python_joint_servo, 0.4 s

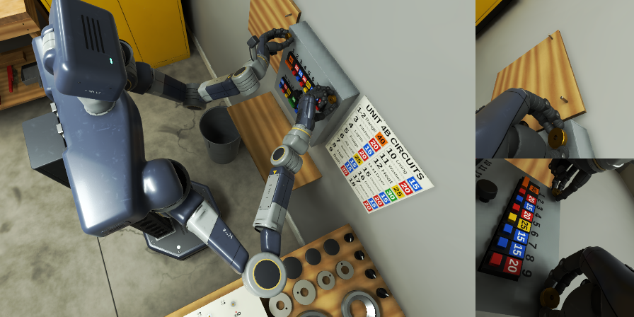R joints 62 89 -94 106 -56 -18 67, 616 -153 1333, 100 -3 0, 3 95 31, 22, tips 15 27 125, 24 65 126, 6 64 126, -10 41 66, -21 39 59. L joints -12 49 -28 92 -53 -93 146, 624 114 1335, 100 -3 -1, -3 -98 21, 21, tips 15 -30 124, 24 -66 125, 6 -68 125, -10 -40 66, -21 -39 59. Torso joints 718. Base. Camera 141 -443 1989, 20 34 -92, 90 -44 3
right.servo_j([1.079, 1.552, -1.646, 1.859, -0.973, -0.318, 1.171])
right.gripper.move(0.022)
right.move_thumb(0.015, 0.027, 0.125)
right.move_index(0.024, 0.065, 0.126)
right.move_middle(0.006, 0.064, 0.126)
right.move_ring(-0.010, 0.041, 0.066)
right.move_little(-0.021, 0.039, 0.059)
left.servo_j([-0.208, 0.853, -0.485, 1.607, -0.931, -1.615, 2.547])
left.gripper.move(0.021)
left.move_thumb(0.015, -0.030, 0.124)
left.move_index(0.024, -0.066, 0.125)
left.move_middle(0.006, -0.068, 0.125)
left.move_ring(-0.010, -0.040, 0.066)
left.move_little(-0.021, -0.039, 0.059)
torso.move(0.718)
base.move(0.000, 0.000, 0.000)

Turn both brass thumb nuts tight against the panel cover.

right.servo_j([1.076, 1.390, -1.591, 1.852, -1.055, -0.325, 1.222])
right.gripper.move(0.003)
right.move_thumb(0.018, 0.055, 0.114)
right.move_index(0.022, 0.051, 0.121)
right.move_middle(0.005, 0.051, 0.120)
right.move_ring(-0.010, 0.041, 0.062)
right.move_little(-0.020, 0.040, 0.055)
left.servo_j([-0.108, 0.800, -0.633, 1.607, -1.049, -1.522, 2.408])
left.gripper.move(0.003)
left.move_thumb(0.018, -0.054, 0.115)
left.move_index(0.022, -0.051, 0.121)
left.move_middle(0.005, -0.054, 0.120)
left.move_ring(-0.010, -0.040, 0.061)
left.move_little(-0.020, -0.040, 0.056)
torso.move(0.717)
